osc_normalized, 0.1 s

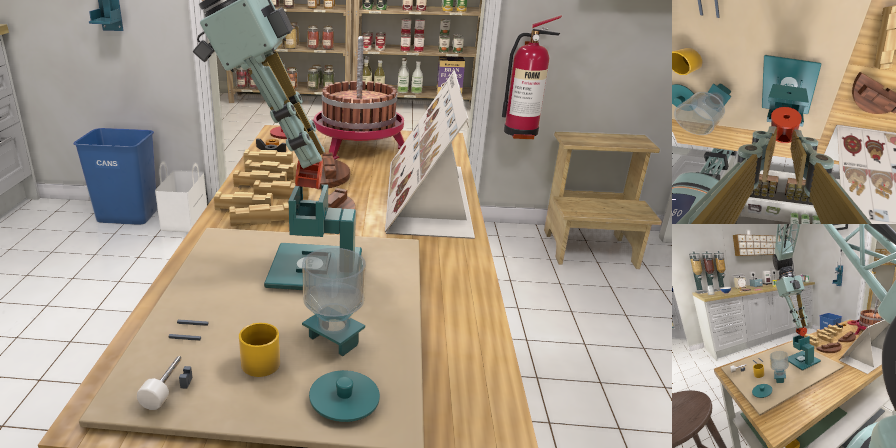R 723 -428 241, -44 1 -90, -2 -100 0, 24. Camera 597 487 569, 8 -89 -45, -100 -9 1

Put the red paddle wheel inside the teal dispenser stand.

[-0.002, -0.001, -0.031, 0.000, 0.000, 0.000, 0.75]
